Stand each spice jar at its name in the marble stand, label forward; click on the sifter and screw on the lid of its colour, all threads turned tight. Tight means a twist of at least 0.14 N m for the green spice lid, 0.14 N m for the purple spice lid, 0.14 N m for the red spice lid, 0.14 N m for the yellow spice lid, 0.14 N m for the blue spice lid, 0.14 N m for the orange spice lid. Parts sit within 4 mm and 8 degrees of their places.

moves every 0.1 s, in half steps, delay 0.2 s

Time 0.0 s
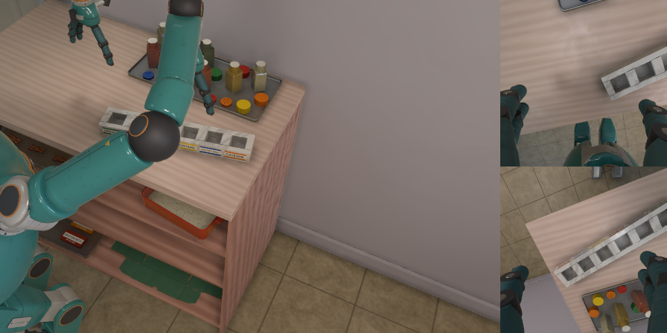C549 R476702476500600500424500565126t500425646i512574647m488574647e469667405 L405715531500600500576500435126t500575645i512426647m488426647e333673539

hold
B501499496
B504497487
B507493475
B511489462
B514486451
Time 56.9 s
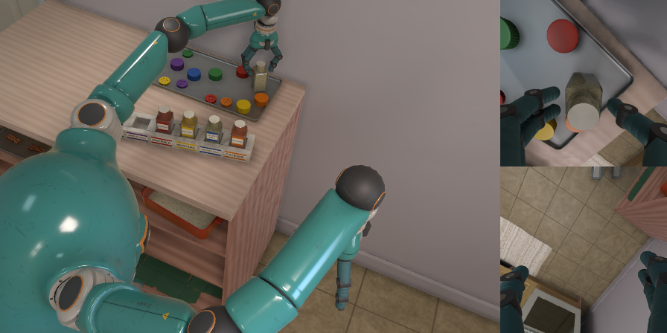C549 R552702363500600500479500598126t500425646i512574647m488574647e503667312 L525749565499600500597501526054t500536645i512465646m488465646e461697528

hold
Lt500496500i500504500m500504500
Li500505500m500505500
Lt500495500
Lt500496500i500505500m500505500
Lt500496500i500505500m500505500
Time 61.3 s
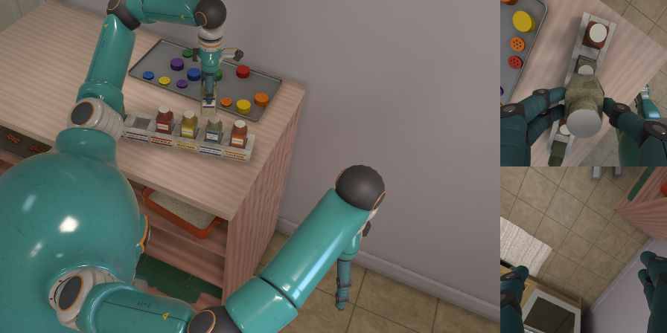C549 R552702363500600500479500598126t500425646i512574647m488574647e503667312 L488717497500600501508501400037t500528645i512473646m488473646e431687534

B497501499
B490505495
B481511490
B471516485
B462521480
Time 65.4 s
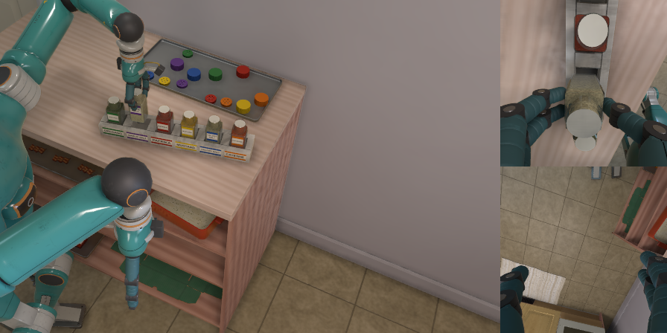C549 R467702360500600500504500600126t500425646i512574647m488574647e405667323 L438738508500600501483501401037t500528645i512473646m488473646e386692560

hold
L500500500
L503512494
L504526490500502500500
L503536494
L501540499
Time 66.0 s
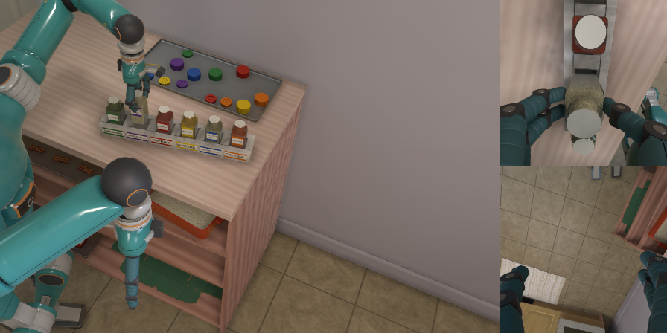C549 R466702360500600500504500600126t500425646i512574647m488574647e405667323 L439740507500600501483501401037t500528645i512473646m488473646e387692559

L500534500
L499524501
L497512500
hold
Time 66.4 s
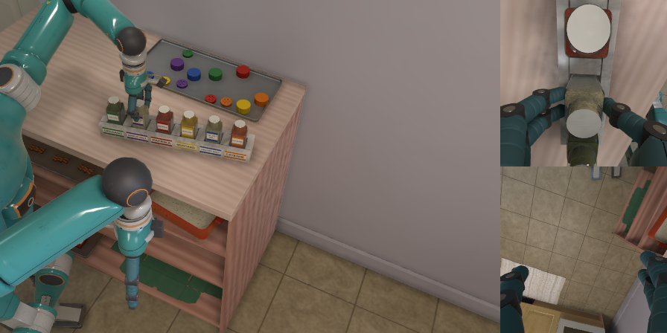C549 R467702360500600500504500600126t500425646i512574647m488574647e405667323 L439747507500600501482501402037t500528645i512473646m488473646e387693560

hold
L500500500t500484495i500513497m500513497
Lt500494499i500504499m500505499
Lt500501500i500499500m500499500
L500498500t500502500i500498500m500498500
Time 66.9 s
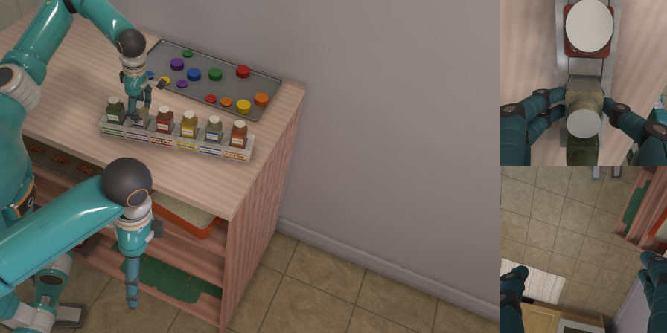C549 R467702360500600500504500600126t500425646i512574647m488574647e405667323 L439748507500600501482501402038t500528645i512473646m488473646e387694560

Lt500503500i500497500m500497500
L500494500t500503500i500497500m500497500
L500480500i500497500m500497500
L500462500
L500444500t500501500
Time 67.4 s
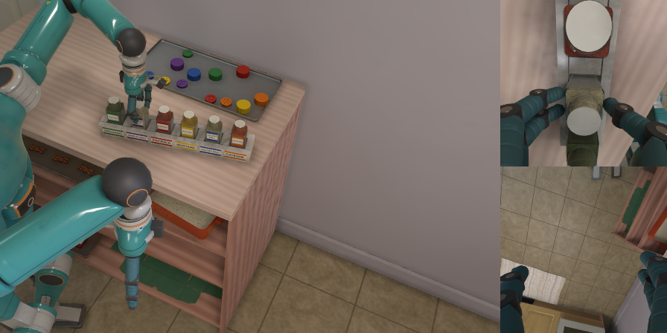C549 R467702360500600500504500600126t500425646i512574647m488574647e405667323 L439747507500600501482501402045t500532645i512469646m488470647e387694560

L500434500i500499500m500499500
L500442500t500501500
L500456500
L500476500
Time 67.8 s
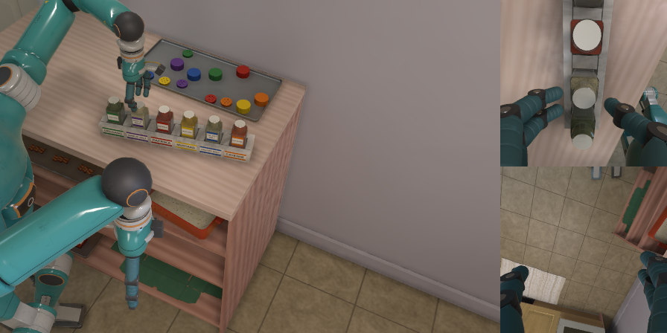C549 R466702360500600500504500600126t500425646i512574647m488574647e405667323 L439734507500600501482501402048t500533645i512468646m488468647e388692559

hold
hold
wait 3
L500502500
hold
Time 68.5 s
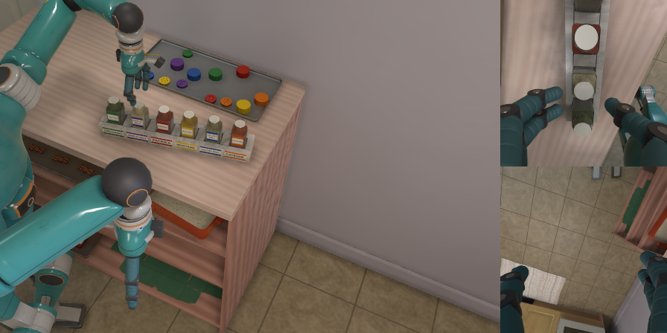C549 R466702360500600500504500600126t500425646i512574647m488574647e405667323 L439730507500600501482501402049t500534645i512468646m488468647e389691558

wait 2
Lt500502501i500498501m500497501
Lt500512503i500488503m500488503
Lt500524504i500473503m500473503
Lt500534500i500466500m500466500
